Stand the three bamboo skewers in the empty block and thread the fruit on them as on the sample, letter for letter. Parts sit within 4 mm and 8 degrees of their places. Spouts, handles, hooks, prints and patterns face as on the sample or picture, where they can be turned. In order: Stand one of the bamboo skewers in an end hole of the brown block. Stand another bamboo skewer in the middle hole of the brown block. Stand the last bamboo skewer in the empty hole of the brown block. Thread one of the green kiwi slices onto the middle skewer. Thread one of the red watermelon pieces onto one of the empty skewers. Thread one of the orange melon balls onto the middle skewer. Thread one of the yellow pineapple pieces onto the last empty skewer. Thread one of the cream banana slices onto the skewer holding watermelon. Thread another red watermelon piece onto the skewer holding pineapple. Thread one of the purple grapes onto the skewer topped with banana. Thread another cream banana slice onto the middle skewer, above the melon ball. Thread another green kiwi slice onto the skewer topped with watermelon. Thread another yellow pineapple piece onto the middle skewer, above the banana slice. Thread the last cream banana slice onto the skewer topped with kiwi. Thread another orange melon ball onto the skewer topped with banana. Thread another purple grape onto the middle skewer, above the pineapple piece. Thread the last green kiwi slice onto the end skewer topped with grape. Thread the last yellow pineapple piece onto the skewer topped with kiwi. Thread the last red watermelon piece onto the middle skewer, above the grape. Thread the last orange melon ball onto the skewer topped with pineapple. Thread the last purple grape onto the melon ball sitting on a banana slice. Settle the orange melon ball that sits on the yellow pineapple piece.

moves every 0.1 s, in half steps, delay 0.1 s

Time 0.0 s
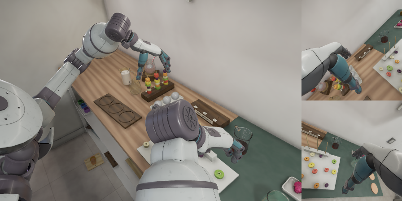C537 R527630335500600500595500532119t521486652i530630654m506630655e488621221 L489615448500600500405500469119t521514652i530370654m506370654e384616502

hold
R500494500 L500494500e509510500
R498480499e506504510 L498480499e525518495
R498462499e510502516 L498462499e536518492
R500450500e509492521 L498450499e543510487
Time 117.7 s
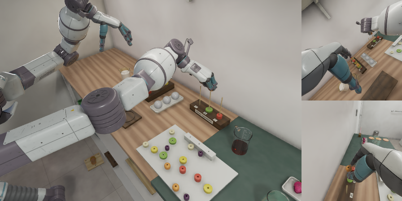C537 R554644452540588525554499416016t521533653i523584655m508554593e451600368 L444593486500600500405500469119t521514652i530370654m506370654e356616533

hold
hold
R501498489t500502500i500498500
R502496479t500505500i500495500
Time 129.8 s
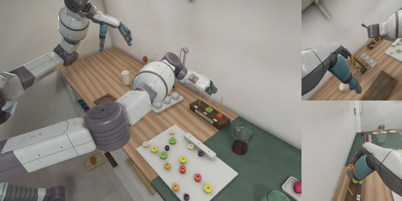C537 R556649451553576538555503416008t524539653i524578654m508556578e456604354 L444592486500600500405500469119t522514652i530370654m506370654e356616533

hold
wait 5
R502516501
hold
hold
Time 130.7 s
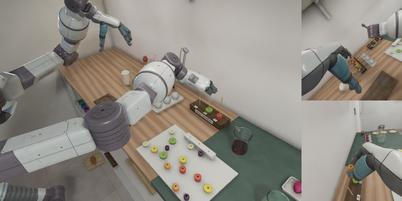C537 R555649451553576538555503416008t524539653i524578654m508556578e456604354 L444592486500600500405500469119t522514652i530370654m506370654e356616533

R504514500
hold
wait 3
Rt499522493
R502514501
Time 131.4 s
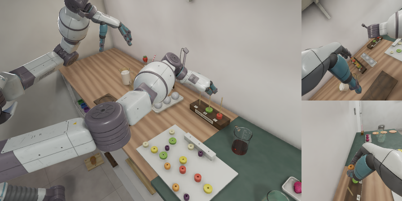C537 R556649451553576538555503416008t524539653i524578654m508556578e456604354 L444592486500600500405500469119t521514652i530370654m506370654e356616533

hold
hold
hold
R504508502t499511497i501489497
R502502501t501500500i500499500
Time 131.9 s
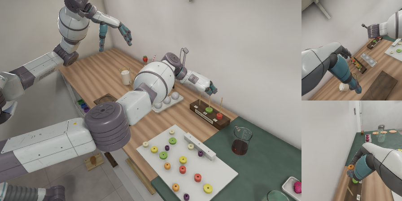C537 R556649451553576538555503416008t523539653i524578654m508556578e456604354 L444592486500600500405500469119t522514652i530370654m506370654e356616533

R502498501t500499500i500501500
R503496499
R501496498t500500499i500501500
R498494499t500499500
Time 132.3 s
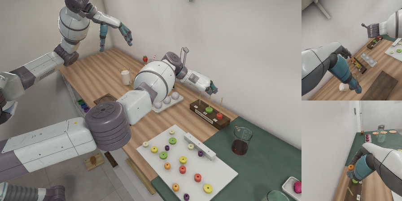C537 R556649451553576537555503416011t523537653i524580655m508556578e456603354 L445593486500600500405500469119t521514652i530370654m506370654e356616533

R496478500t500497500i500502500
R495464502
R497468501t500497500m500499502
Rt499498500i499501500m500499507
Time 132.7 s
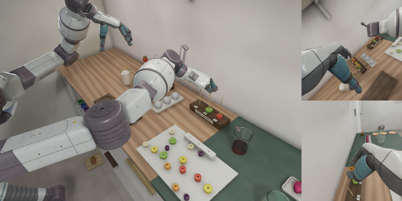C537 R555645451553576538555503416014t523535653i524582655m508556578e456601354 L445593486500600500405500469119t521514652i530370654m506370654e356616533

R500500500i499501500
Rt499499500i499501500m500500507
R500502500t499499500i499501500
hold
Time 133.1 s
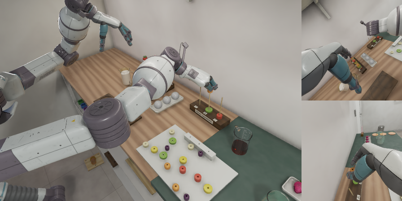C537 R555643451553576537555503416016t523533653i523583655m509555585e456600354 L445593486500600500405500469119t521514652i530370654m506370654e356616533

R500498500496500503500t499503500i500497500m500499506
R501492498492500507500t499507500i500494500
R503486499489500512500t499510500i501490500
R504480502484500518500t500510500i501490500
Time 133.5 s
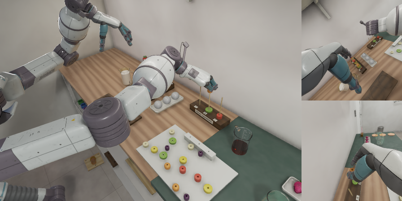C537 R555642451551578535554502416012t521535653i523581655m509554591e455600355 L445593486500600500405500469119t522514652i530370654m506370654e356616533

R502480501481500519500t501504499i501494499m500501500
R499484502484500517500t500498500i500499500
R500496500491500509500t500500501i500499500
R501508498t500501501i500499501
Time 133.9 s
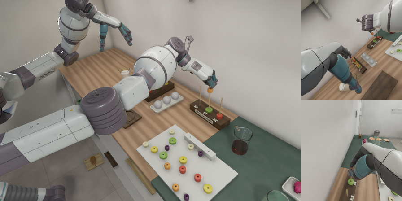C537 R555639451541588526554500416001t522542652i524572654m509554592e452597365 L445593486500600500405500469119t521514652i530370654m506370654e356616533

R501518498t500504500m500500501
R501520498500500500500t500508498i501492498m500500499
R500516500t502517495i503483494m500499496
R499512502t500501500i500501500m500499500
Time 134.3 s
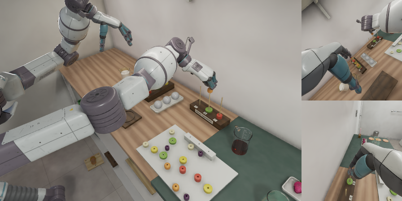C537 R555642450539588525554499416000t522545653i524570655m509555593e451598366 L445593485500600500405500469119t522514652i530370654m506370654e356616533

R499512502m500500502
R500516500
R501522498t500497501
R503528499i499503501
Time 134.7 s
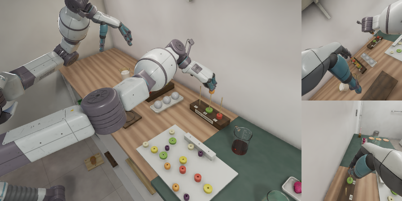C537 R555644450540588525554499416000t522546653i525569654m509554593e452599366 L444592486500600500405500469119t521514652i530370654m506370654e356616533

R502530501
R503526504i499505502
Ri498507502
Ri498508502
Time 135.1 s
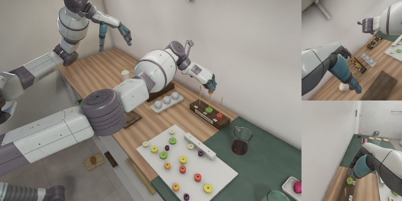C537 R555644450541588525554499416000t521545653i525567654m509555593e452599365 L444592485500600500405500469119t521514652i530370654m506370654e356616533

Ri498508502
R501528503i498509503
R502532501i497509503
R504536502i497510503
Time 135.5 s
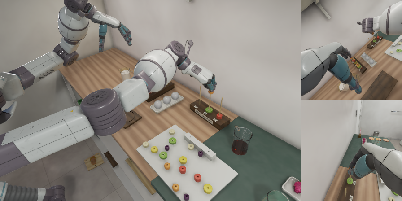C537 R555644450541588525554498416000t521545653i525568654m509555593e452599366 L444592485500600500405500469119t521514652i530370654m506370654e356616533

R504540502i497510502
R504542502i497511502
R504544502i497512502
hold
